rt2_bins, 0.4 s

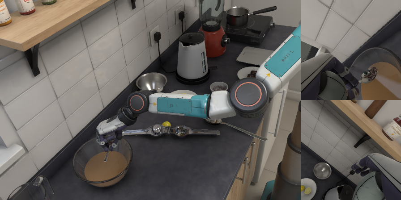R 445 79 528, 0 0 -100, 100 0 0, 93, tips 15 -10 122, 21 103 119, 4 105 123, -13 105 119, -28 102 98. L 568 625 147, 1 33 -94, -92 -37 -14, 1, tips 15 -38 122, 24 -55 121, 7 -53 123, -8 -29 64, -17 -31 57. Camera 7 1101 894, 47 -63 -62, -85 -52 -11

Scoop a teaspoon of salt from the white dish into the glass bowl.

0 128 128 128 128 128 128 0 128 128 128 128 128 128 128 128 128 128 128 128 128 128 128 131 132 129 184 125 117 255 128 128 128 128 128 128 128 128 128 128 128 128 128 128 128
